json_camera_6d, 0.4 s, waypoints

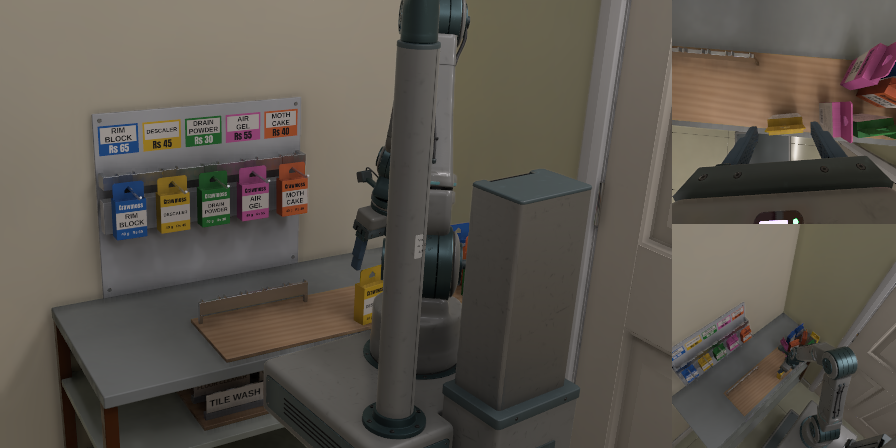R 74 70 1771, -20 83 52, 77 -19 61, 75. Base. Camera 818, 3 -94 -34
{"arm": {"position": [0.074, 0.070, 1.771], "rotation": [-0.605, -0.521, 0.602, 0.771, -0.193, 0.607], "gripper": 0.075}, "base": [0.000, 0.000, 0.000]}

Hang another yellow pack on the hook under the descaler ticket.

{"arm": {"position": [0.074, 0.116, 1.789], "rotation": [-0.605, -0.518, 0.604, 0.772, -0.196, 0.605], "gripper": 0.075}, "base": [0.000, 0.000, 0.000]}
